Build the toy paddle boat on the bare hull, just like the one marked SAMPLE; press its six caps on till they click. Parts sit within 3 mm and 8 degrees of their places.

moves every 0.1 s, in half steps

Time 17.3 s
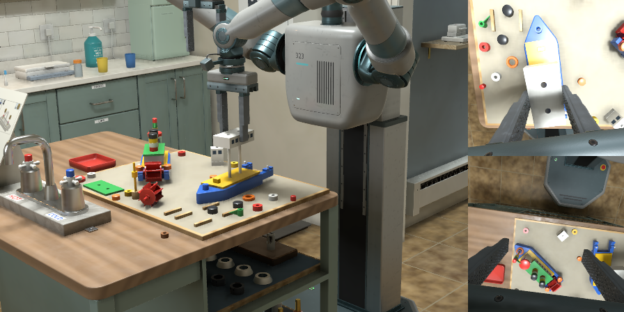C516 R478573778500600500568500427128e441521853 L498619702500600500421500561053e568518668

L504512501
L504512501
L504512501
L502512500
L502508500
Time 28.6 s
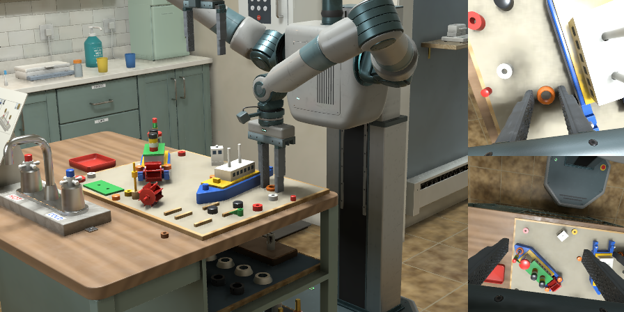C516 R478573778500600500568500427128e441521853 L522652696500600500435500576043e579542649

hold
L502498500500500500460
L502498500500500500460
L502498500500500500461
hold
L502494500
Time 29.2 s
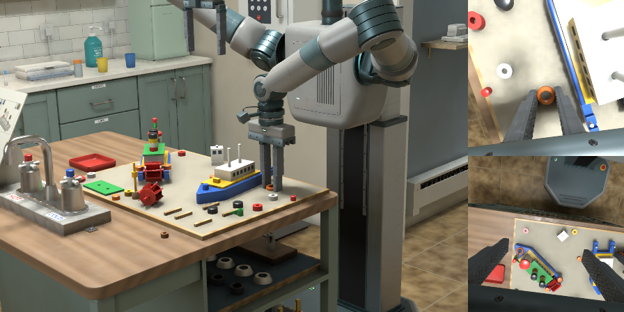C516 R478573778500600500568500427128e441521853 L522652696500600500435500576031e579542649

L500474500e505480507
L494450499
L476422490
L455406482
L433400471
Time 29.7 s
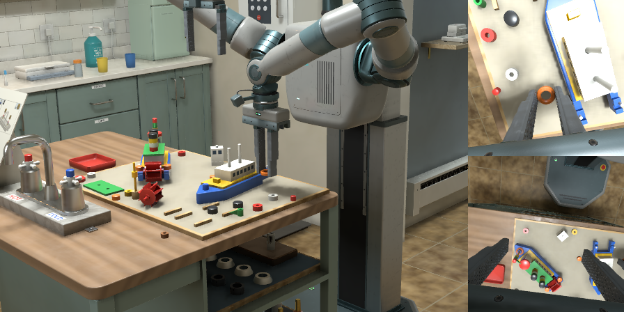C516 R479573778500600500568500427128e441521853 L518641695500600500435500576031e581536651

L420404465
L412408464
L412418464e461476526
L410452463498500502500
L410494461
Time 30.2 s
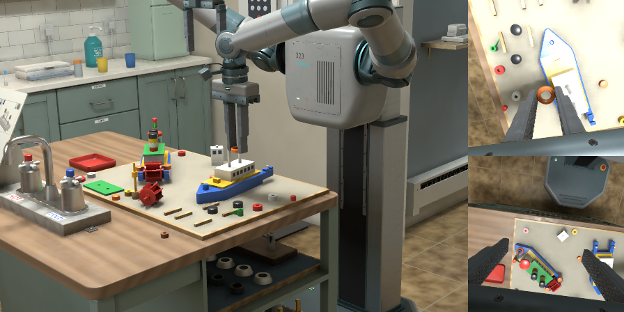C516 R478573778500600500568500427128e441521853 L498623687501600500435500576031e575530656

L412542462
L416570463
L431576470
L448562476
L470538487
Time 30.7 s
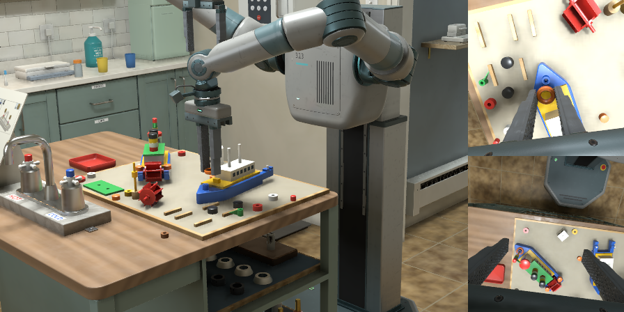C516 R478573778500600500568500427128e441521853 L482636680501600500435500576031e561540658

hold
hold
hold
hold
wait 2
L502500498
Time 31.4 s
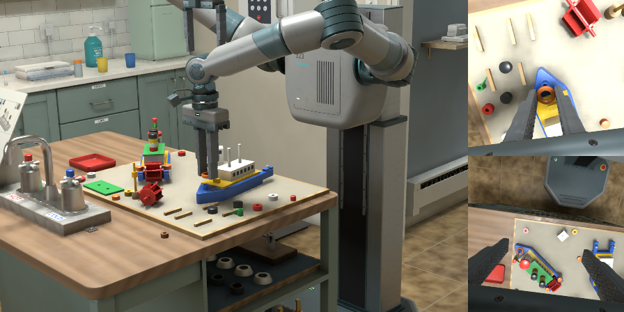C516 R478573778500600500568500427128e441521853 L481637680500600500435500576031e559542658

L498504498
L497508495
L495510495
L495508495
L495508495
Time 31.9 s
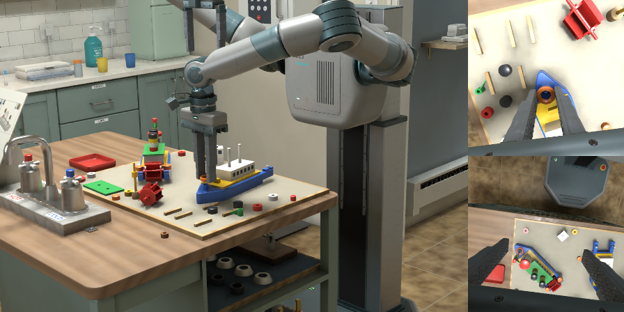C516 R478573778500600500568500427128e441521853 L480639679500600500435500576031e558543658

L497510497
L500512498
L502514500
L502512500
L502512500
